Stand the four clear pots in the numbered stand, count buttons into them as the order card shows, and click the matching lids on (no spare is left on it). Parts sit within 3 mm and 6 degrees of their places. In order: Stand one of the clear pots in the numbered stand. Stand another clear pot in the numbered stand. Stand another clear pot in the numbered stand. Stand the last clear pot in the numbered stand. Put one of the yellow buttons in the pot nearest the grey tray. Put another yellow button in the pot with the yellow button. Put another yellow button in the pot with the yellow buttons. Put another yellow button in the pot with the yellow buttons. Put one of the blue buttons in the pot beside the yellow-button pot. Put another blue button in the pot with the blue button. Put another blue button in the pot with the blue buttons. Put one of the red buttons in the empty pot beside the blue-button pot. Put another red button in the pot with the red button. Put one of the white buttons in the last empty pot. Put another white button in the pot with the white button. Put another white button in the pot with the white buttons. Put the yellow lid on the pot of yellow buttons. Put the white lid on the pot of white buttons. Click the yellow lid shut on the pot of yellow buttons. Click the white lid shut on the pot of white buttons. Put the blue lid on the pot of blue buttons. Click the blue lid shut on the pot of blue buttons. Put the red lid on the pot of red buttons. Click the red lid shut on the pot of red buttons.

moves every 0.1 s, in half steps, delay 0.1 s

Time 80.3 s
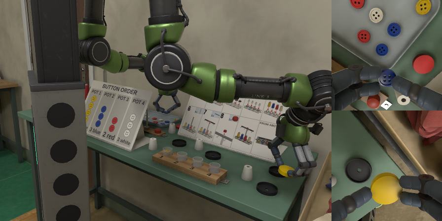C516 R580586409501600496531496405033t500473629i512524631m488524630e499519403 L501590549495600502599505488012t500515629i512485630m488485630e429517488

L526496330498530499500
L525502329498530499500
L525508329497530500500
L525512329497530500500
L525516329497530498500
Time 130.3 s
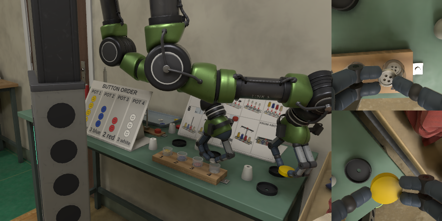C516 R580586408501600496531496405034t500473630i512523630m488523630e499519403 L539597441497600504568505427013t500515628i512485631m488486630e456517493

hold
hold
hold
Rt500506498i500496499 L499502502t500495497m500503499
L498506503t500496498i500503499
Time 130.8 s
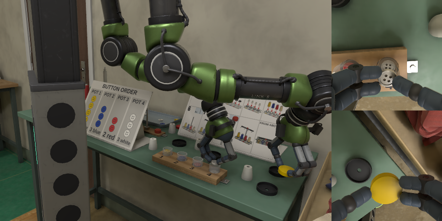C516 R580586409501600496531496405034t500473630i512523630m488523630e499519403 L539597441497600503568504427013t500515628i512485631m488486630e456517493

L498506503t500499500i500501500m500501500
Lt500501500i500499500m500499500
Lt500503500i500498500m500498500
Lt500504500i500496500m500496500
L497496500i500495500m500495500
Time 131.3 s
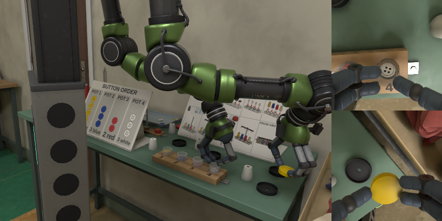C516 R580586409502600496531496405033t500473630i512524630m488524630e499519403 L539598441497600503568504427017t500518629i512484631m488484631e456517493

L496490505t500503501
L488482529
L477480558500502500500
L462480597t500501500
L450484629
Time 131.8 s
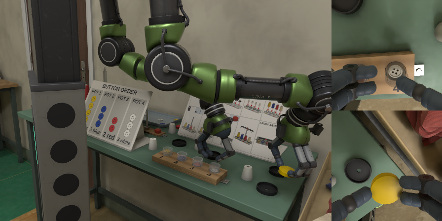C516 R580586408501600496531496405033t500473630i512524630m488524630e499519403 L537595449497600503567504426023t500520629i512480631m488480631e450518497

L441490650500502500500
L437494662
L435496665
L433496666503500500500
L432496665
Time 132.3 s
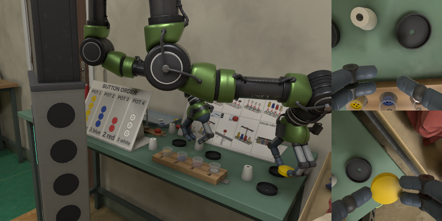C516 R580586409502600496531496405033t500473630i512524630m488524630e499519403 L523594485497600502567504426024t500521629i512480631m488480631e431518502

L430498664
L429496665503498500500
L429496665
L429496665
L432500665504498501500
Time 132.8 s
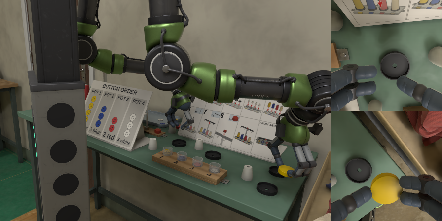C516 R580586409502600496531496405033t500473630i512524630m488524630e499519403 L509593518498600503568503426024t500521629i512480631m488480631e423517493

L439504668
L447508672
L454510675
L459512676500500503500
L462514671
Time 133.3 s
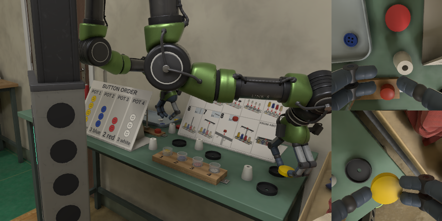C516 R580586409502600496531496405033t500473630i512524630m488524630e499519403 L500595549498600503568504427024t500521629i512480631m488480631e436519495

L464516662
L468520638
L475522610500502503500
L484516569
L491508534
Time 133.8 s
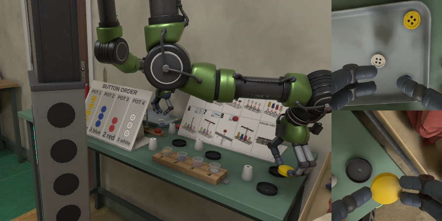C516 R580586409502600496531496405033t500473630i512524630m488524630e499519403 L495599576497600503568504426024t500521629i512480631m488480631e447518513

hold
hold
hold
hold
hold
L498518499
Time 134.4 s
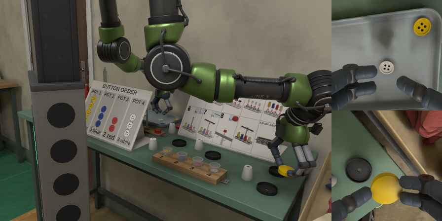C516 R580586409502600496531496405033t500473630i512524630m488524630e499519403 L495599577497600503567504426024t500521629i512480631m488480631e448518514

L498534499503500500500
L497542498
L497540498
L498530499
L498522499t500496500i500504500m500504500
